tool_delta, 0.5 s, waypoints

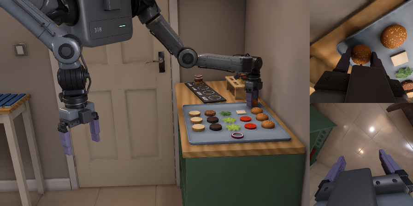R -244 414 865, 0 100 0, -64 0 -77, 94. L 481 569 1583, 1 100 0, -67 0 -75, 53. Base. Camera 1460, -2 33 95, 100 6 0

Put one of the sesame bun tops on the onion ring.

R500500499 L500500479499500500496 B500500500
